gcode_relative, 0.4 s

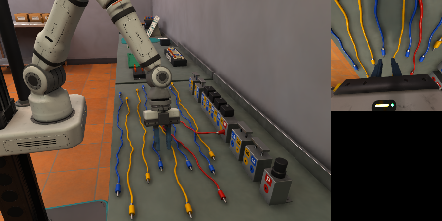R 446 -292 925, 0 -34 -94, 100 1 -1, 24. Base. Camera 303 -938 1377, 20 88 -44, 98 -22 1

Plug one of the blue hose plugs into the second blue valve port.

G91 G1 X-10.7 Y-4.7 Z-15.9 A0.0 B-0.1 C-3.3 S24.0
